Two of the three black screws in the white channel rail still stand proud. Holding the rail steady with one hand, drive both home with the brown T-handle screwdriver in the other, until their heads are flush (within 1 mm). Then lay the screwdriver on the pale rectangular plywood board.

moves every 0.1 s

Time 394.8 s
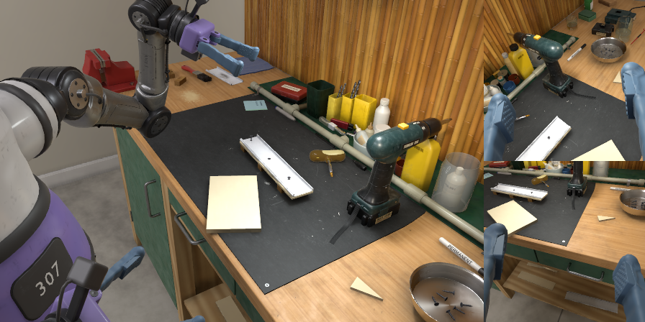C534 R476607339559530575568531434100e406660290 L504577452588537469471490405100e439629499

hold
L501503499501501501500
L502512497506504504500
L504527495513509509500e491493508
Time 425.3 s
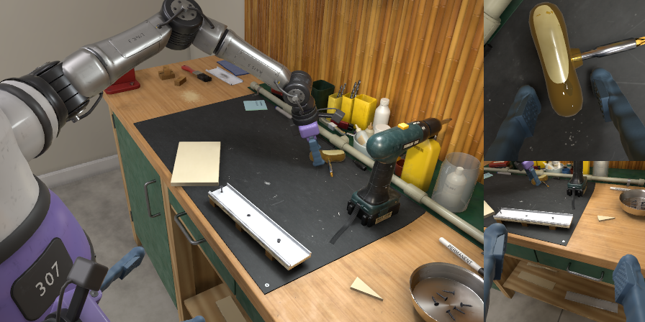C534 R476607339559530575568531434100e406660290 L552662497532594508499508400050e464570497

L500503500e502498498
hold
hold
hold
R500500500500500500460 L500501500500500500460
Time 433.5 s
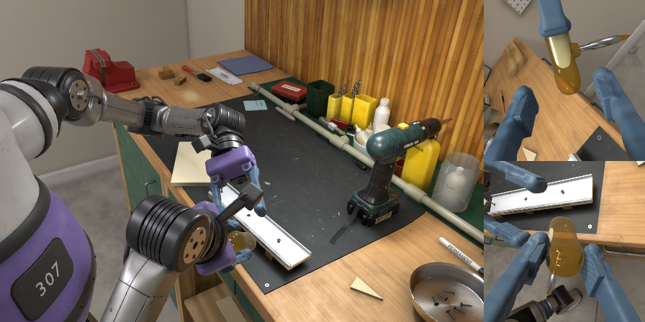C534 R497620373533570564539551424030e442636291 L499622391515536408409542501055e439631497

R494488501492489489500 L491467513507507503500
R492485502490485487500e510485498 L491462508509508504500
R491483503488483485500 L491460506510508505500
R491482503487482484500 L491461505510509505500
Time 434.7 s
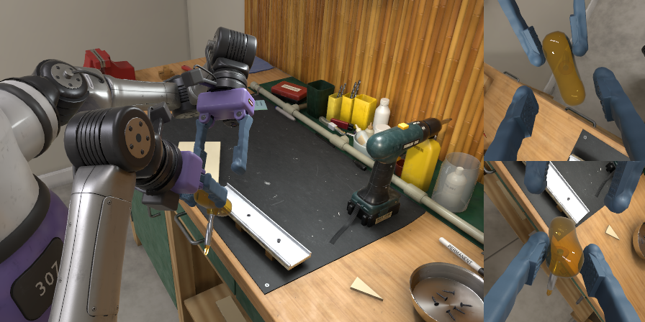C534 R486600376539576552591476467030e454610287 L489598388489560421409526532055e468612489

Re500501502 L500503497
L500501499
hold
hold
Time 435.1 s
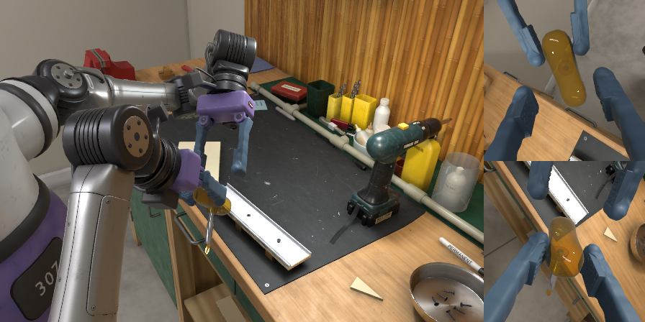C534 R486600376540576552591475468030e454611288 L490598387489560421409526532055e468613489

L499503496500499501500
L498506492
L497509487500498502500
L497512484501497502500
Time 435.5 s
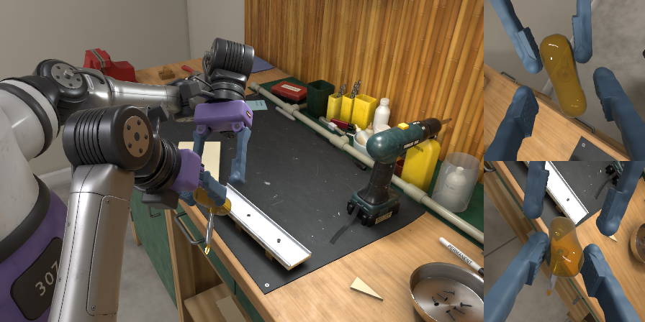C534 R486600376540576552591475468030e454611288 L488601383490560421407523530055e469614487

L497512484501498502500
L498510486
L499507491
L499505495
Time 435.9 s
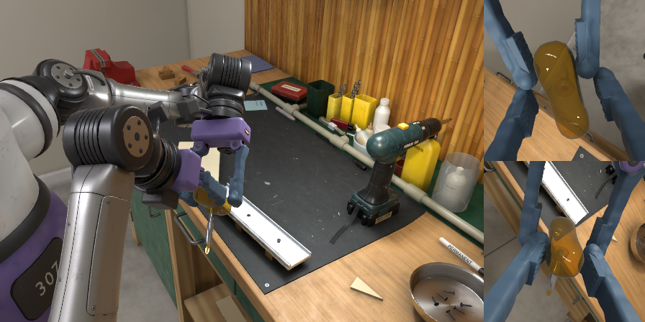C534 R486600376540576552591475468030e454611288 L488605378490560421407522529055e471617484

hold
hold
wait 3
L501499499
hold
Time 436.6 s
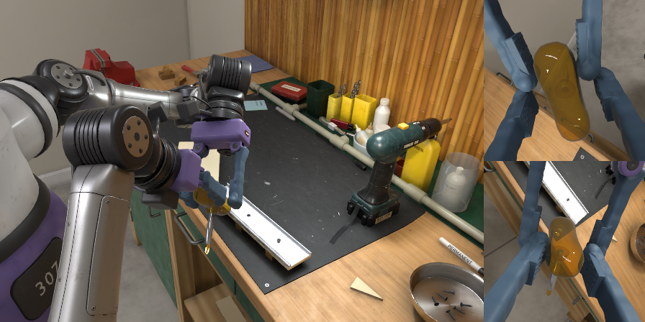C534 R486600376540576552591475468030e454611288 L488605377490560421407522529055e471617483

L500500500
hold
hold
L500500500500499500460
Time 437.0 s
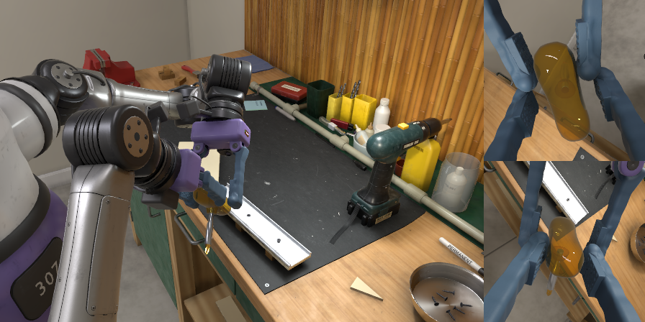C534 R486600376540576552591475468030e454611288 L488605377490560421407522529055e471617483

L500500500500499500460
L500500500500500500460
L500500500500500500460
L500500500500500500469
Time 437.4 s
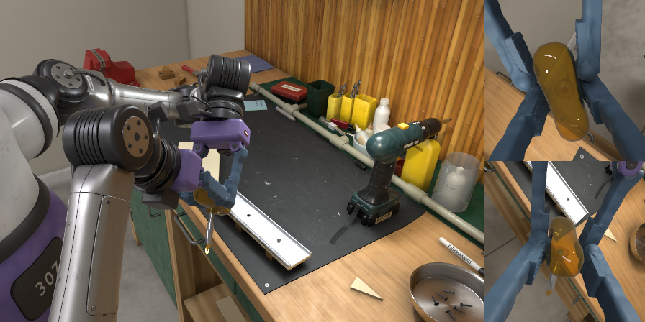C534 R486600376540575552591474468030e454611288 L488605377490560421407522528029e471617484

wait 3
R500500500499500500521
hold
R500500500500500500500
hold
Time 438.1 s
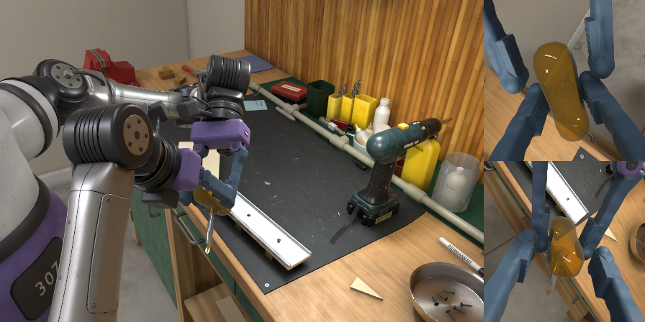C534 R486600376540576552591474468051e454610288 L488605377491560421407522528029e471617484

hold
hold
R498495497
R493488492
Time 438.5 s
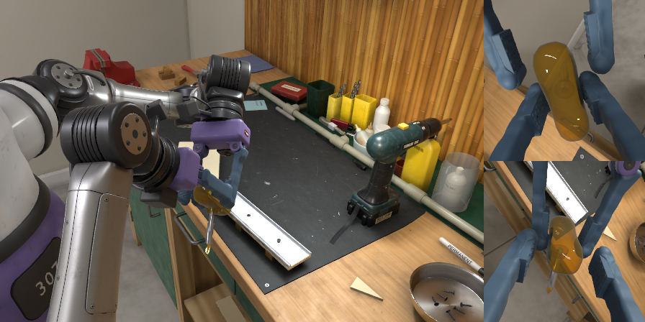C534 R486598375540576552591474468051e454610287 L488605377490560421407522528029e471617484

R490482488
R490481487
R493485490e501486490
R496493495
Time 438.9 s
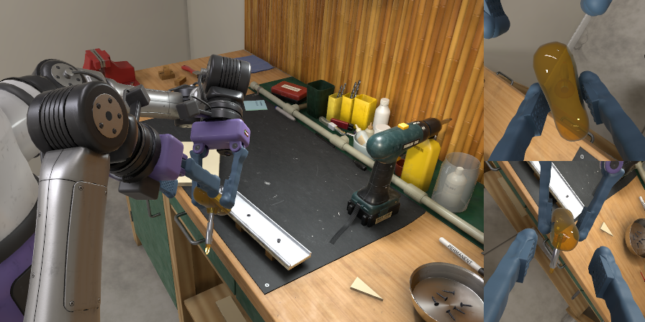C534 R482591371540576552591474468051e455605284 L488605377490560421407522528029e471617484

hold
hold
hold
R501501502500500500460 L500500507
R501502503501500500460 L500502517
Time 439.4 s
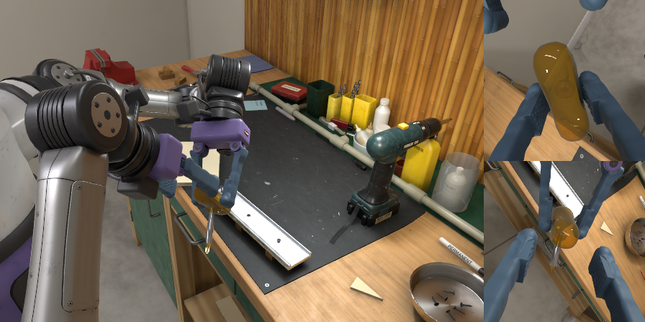C534 R482592371540576552591474468051e455604284 L488606379490561421407522528029e470617485

R501504505502500500460 L499504531
R502505507502500500460 L499505542
R503507509502501500480 L499506550e457483540
R503509510502501500500 L499507552e451468542
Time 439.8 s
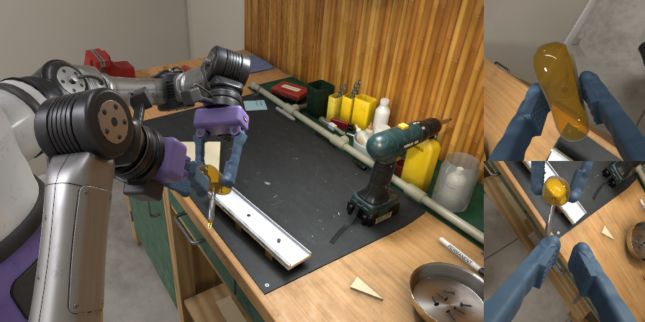C534 R483594374540574554591475466003e455607285 L488608396491560421407522528029e455612500

R503508509502501500500 L499506543e458463533
R502506508503501500500 L499503533e470485517
R502506507503500500500 L500503529e480512504
R503508509502500500500 L500505532501500501500
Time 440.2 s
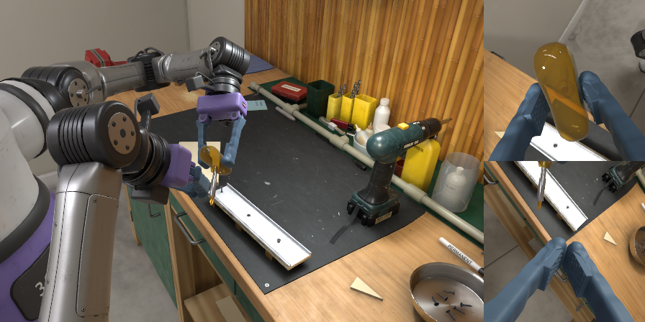C534 R484597377540572556591477465000e454610286 L488609412491560421407522528029e440606509

R504511513503501500500 L499506539501499503500
R505513516505501500500 L499506540503495506500
R505514517505501500500 L500505531506490511500
R505514516505501500500 L500503521508486516500
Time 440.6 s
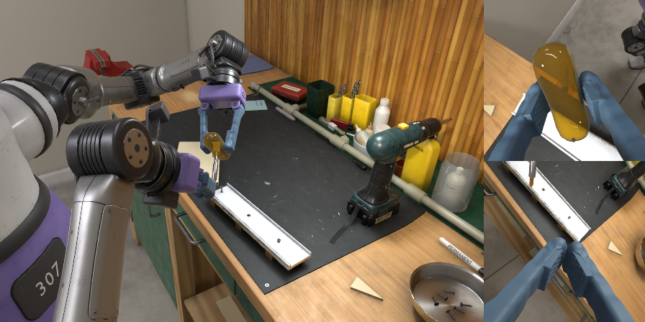C534 R486602384541569560590479462000e453615289 L487612428491563423403512521029e433615508

R505514516505501500500 L500502513509483519500
R505513516505501500500 L500502508509480521500
R505514516505501500500 L500502507510479521500
R506514516505501500500 L500502507510478520500
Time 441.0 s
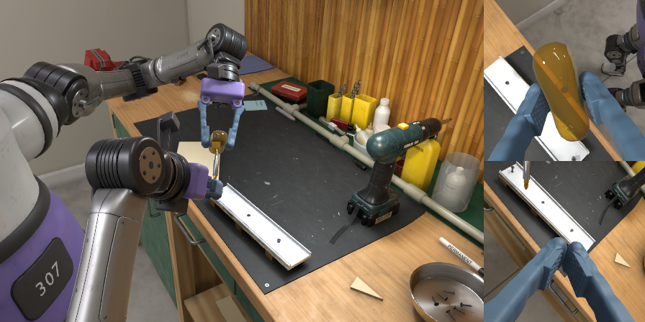C534 R488609391542564564590482460000e451621293 L487613432492571430402481491029e432610510

R505513517505501500500 L500501507509478520500
R505514517505501500500 L500501507509477519500
R505514516505501500500 L500501507509476518500
R505514516505501500500 L500501507509476518500
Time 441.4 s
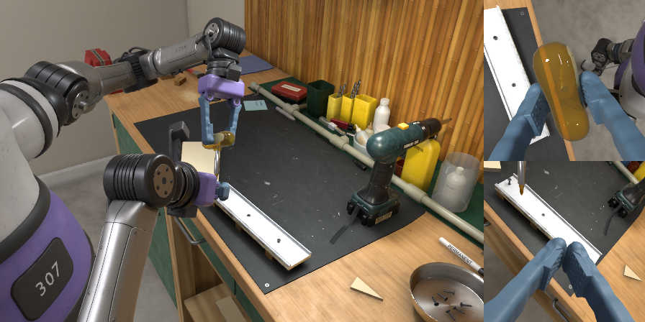C534 R491615399542560568589486457000e449626296 L487613435494578438421459455029e432605512

R505513517505501500500 L500501507509476517500
R505513517505501500500 L500501507509475516500
R505514516505501500500 L500501507509474516500
R505514516505501500500 L500501507509474515500
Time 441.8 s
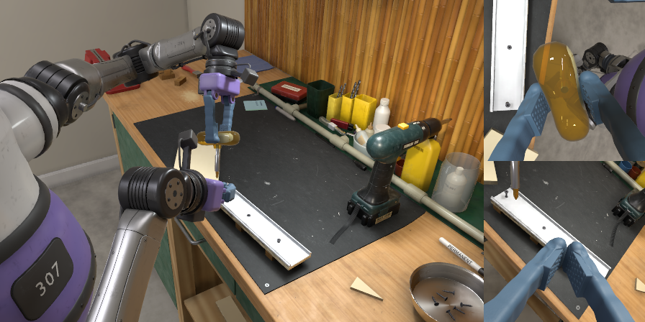C534 R493621406543555572589489455000e447631301 L487614438495585447456451425029e433600513

R505514516505501499500 L500502507509474514500
R506513516505502500500 L500501507508473514500
R505513517505501500500 L500500507508473513500
R505513517504501500500 L500501508508473512500
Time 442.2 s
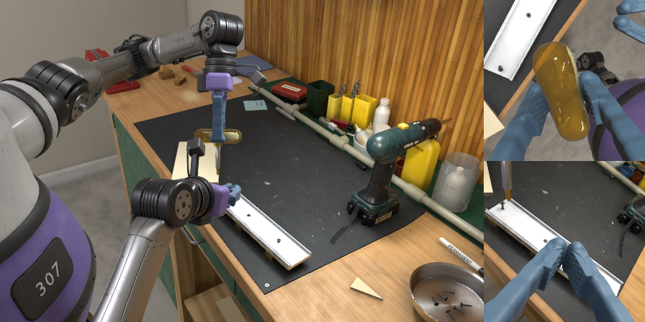C534 R496627413545549575588492453000e444635305 L488614441496590457500457410029e434597513

R505514516504501500500 L500501507508472511500
R505514516505501500500 L500501507508472510500
R505514516505501500500 L500501507508472510500
R505513516505501500500e497503508 L500501507508471509500
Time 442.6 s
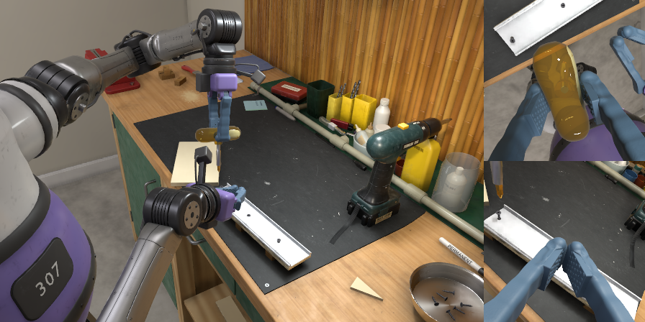C534 R498633421546544577587496451000e441639311 L488615445498594467545472415029e435594513

R505514515504501500500e500499505 L500501507508470508500
R505514514504501500500e500499506 L500500507508470507500
R505514513503501500500e502497505 L500500507508471506500
R505515512502501500500e503496505 L500501507508471506500
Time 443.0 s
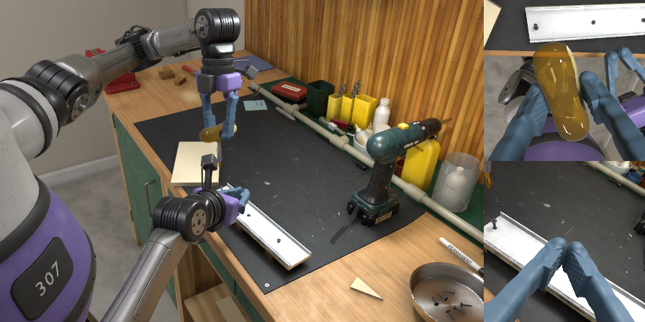C534 R500639427547540579586499450000e442638313 L488615448500598479580488442029e436591513

R505514511502501500500e502497506 L500501507507470505500
R505514510502500500500e503496505 L500501508507470504500
R504513509e504494504 L500501508507470503500
R504513507e502497504 L500502507507470502500
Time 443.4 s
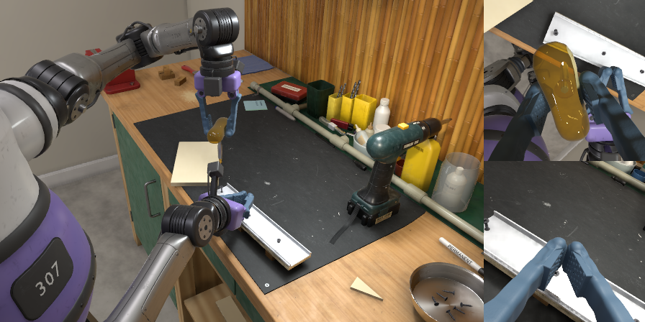C534 R502646432547538580586500449000e443636316 L488616451501599489598498483029e437589513

R503512505e500500505 L500506506507473501500
R502511504e498502504 L500513504505479501500
R501508503e498501504 L500523503503486501500
R501507502e499501502 L500530502502492501500
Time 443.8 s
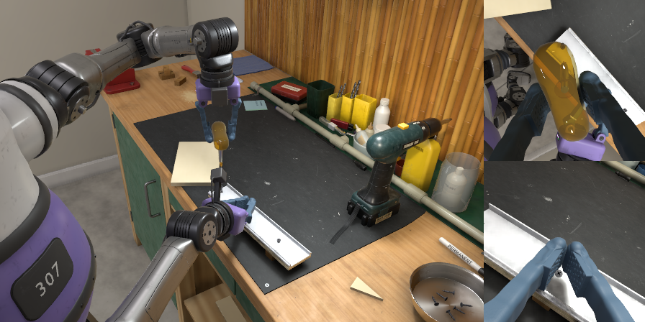C534 R504650434547538580586500449000e443636318 L488622453501600498599499515029e437589513

R501505501e499501501 L500530501
R501503500 L500525500
R500502500e502498499 L500515500
Re503496498 L500507500
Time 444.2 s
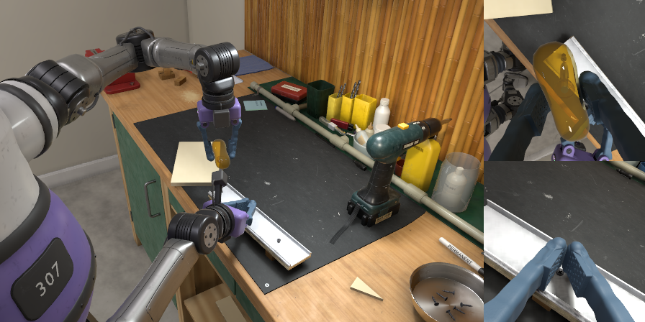C534 R504652434547538580586500449000e443636318 L488633454500600499598500518029e435592513

L500503500
hold
hold
hold
R500503500
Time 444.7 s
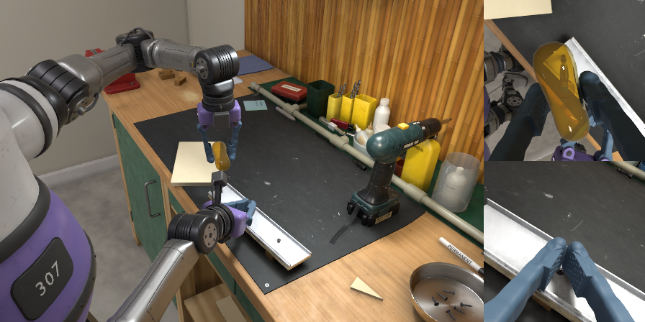C534 R504652434547538580586500449000e443635318 L488634454501600499598500518029e435592513

R500505500
R500506500
R500507500
R500507500
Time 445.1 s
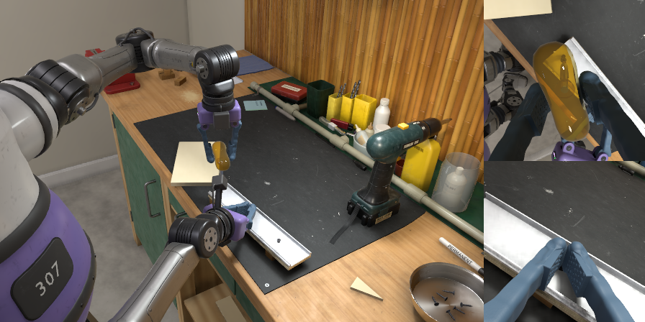C534 R504655434547537580586500449000e442636318 L488634454501600499598500518029e435592513

R500508500
R500509500 L500500500
hold
hold
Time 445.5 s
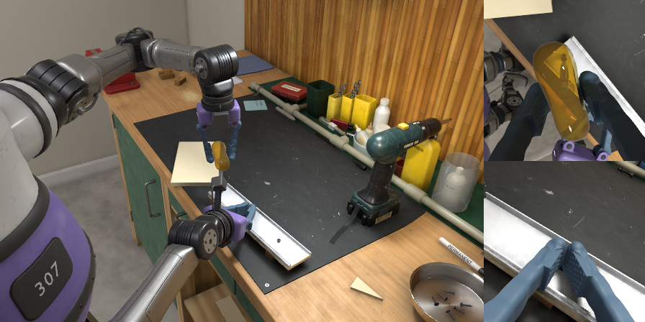C534 R504655434547536580586500449000e442637318 L487634453501600499598499518029e435592513

L501502501499492500500
R500510500 L501504501499485500500
R500512500 L501501501500500500500
hold
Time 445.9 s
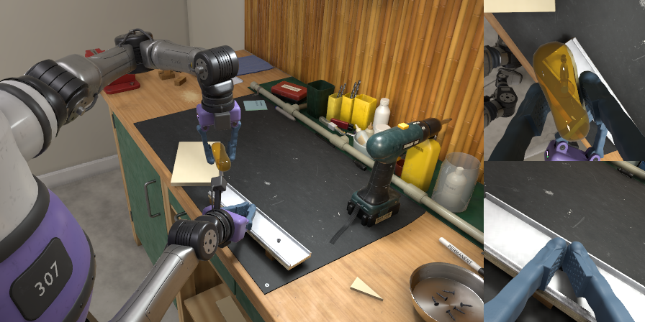C534 R504655434547536580586499449000e442637318 L488634453501600498597499523029e434593513

hold
hold
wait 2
Re502498499
Re507492497
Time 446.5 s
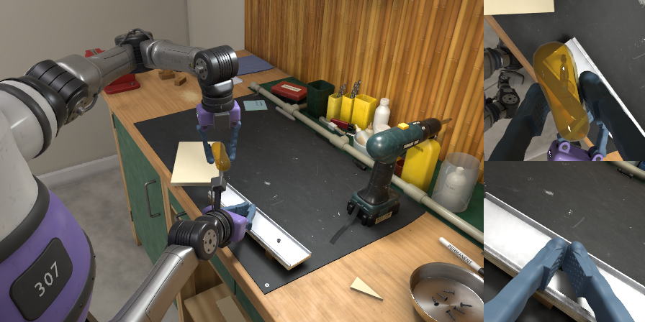C534 R504655434547536580586499449000e442636318 L488634453501600499597499522029e435593513

Re511487496
Re511485496
Re508488498
hold
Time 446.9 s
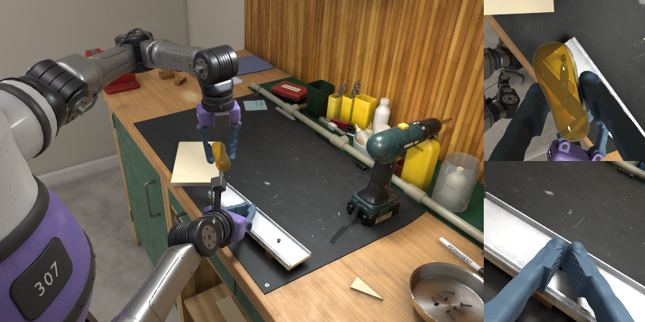C534 R504655434547536580586499450000e447630316 L488634453501600499597499522029e435593513

hold
hold
hold
hold
R500513500
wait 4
L501502501499495500500
L501503501499490500500
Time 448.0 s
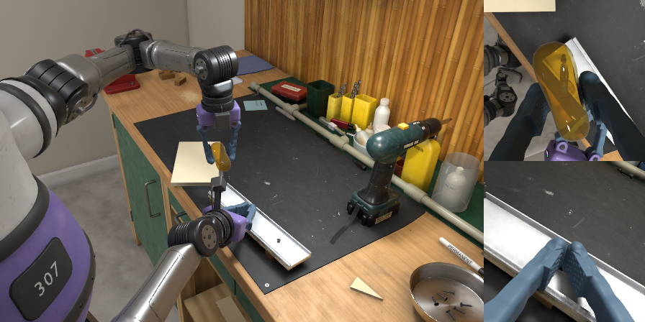C534 R504655434547536580586499450000e447630316 L487634454501600498596499528029e434593513

L501502501499492500500
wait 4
L501501501
hold
hold
L502503501
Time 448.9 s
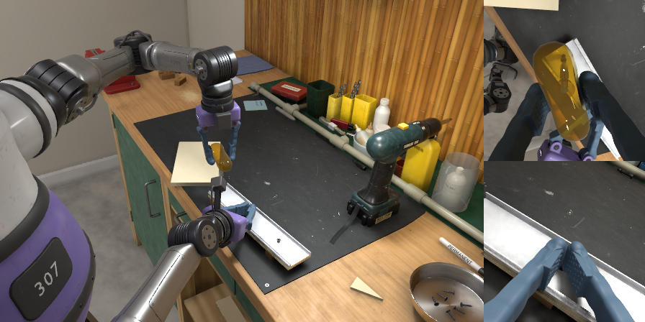C534 R504655434547536580586499450000e447630316 L488635454501600497595499532029e434594513

L501506502500499500500
L501509502
L501510501500501500500
L501509500500505501500
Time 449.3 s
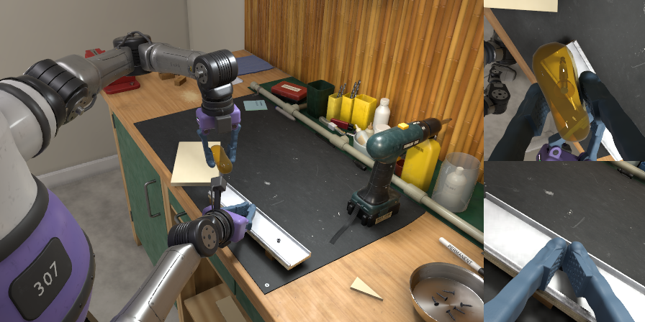C534 R504655434547536581586499450000e447630316 L488637454502600498595499531029e433595513

R500514499 L501508501500512501500
L501506501500530501500
L500505501500547500500
L500505501500555500500
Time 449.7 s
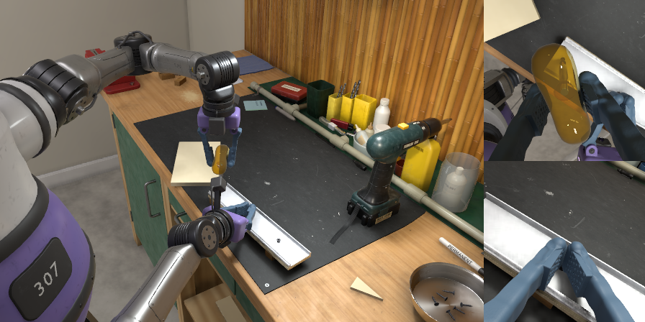C534 R504655434547535581586499450000e447630316 L488637454501600497598499480028e434594513

L501505501500557500500
L501505501500557501500
L501505501500556501500e502493501
L501505501500556500500e502494500
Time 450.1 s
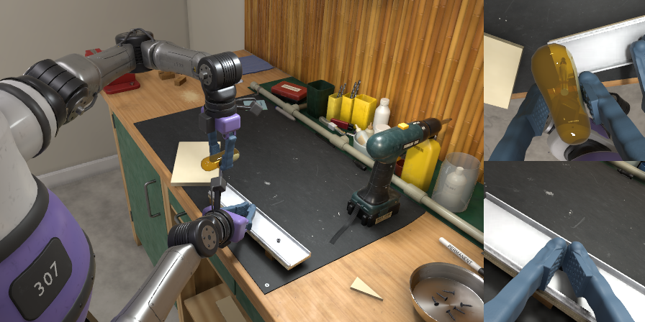C534 R504655434547535581586499450000e447630316 L488637454498600498550499414028e435593513

L501505501500557500500e502496500
L501505501500557500500e502496500
L501505501500557500500
L501505501500557500500
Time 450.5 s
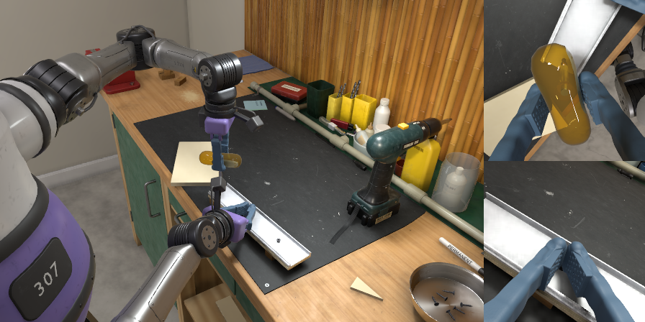C534 R504655434547535581586499450000e447630316 L488638454498600500468500405028e436591513

L501505501500557501500
L501505501500556501500
L501505501499556501500
L501505501499557500500
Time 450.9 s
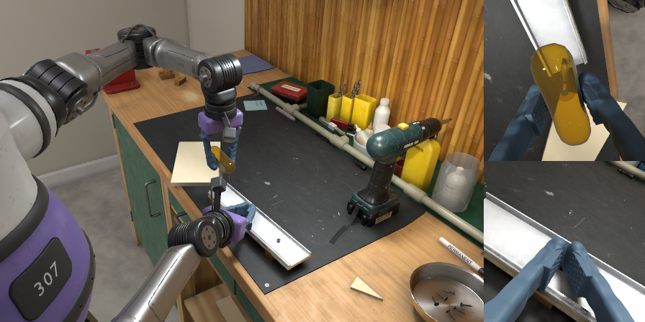C534 R504655434547535581586499450000e447630316 L488638454498600502408499461028e437590513

L500505501500557500500
L500505501500557500500
L501505501500557501500
L501505501500556501500e498501501
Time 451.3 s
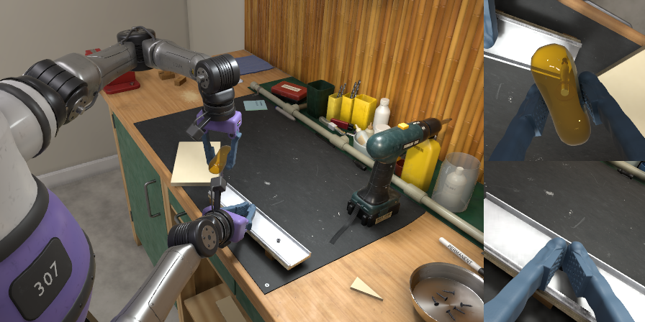C534 R504655434547535581586499450000e447630316 L488638454500600502410499544027e436591513

L501505501500556500500e497501501
L500505501500557500500
L500505501500557501500
L501504501500557501500
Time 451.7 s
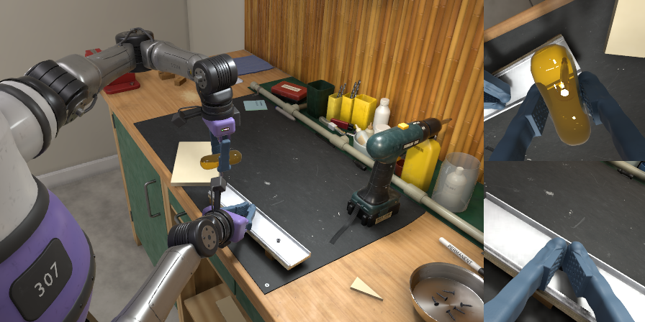C534 R504655434547535581586499450000e447630316 L488638453502600501473499596027e435592513

L501504501500557500500
L501504502500556500500
L501504502500553501500
L501504501500533501500
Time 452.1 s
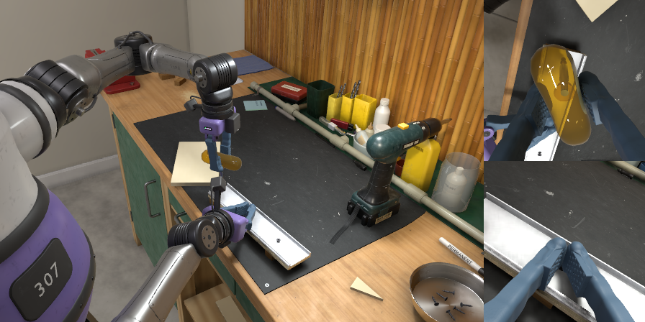C534 R504655434547535581586499450000e447630316 L488638454502600499548500587027e434594513

L500504501500512500500
hold
hold
L501504501
